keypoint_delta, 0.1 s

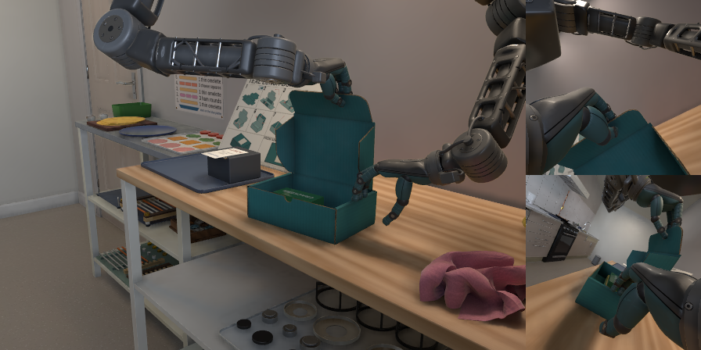R 217 318 917, -39 89 23, -66 -45 60, 61, tips 15 9 125, 21 84 125, 4 85 125, -12 84 122. L 167 124 1033, 41 79 45, -52 61 -59, 0, tips 14 -45 121, 21 -57 126, 4 -57 127, -14 -58 123. Base. Camera 1250, 0 27 96, 100 0 0

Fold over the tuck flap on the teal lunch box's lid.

R498510504497494501515513484t500500500i500500500m501480499r500500500 L499521501503496505502495505t503489496i498512496m501509496r501508497 B500500500
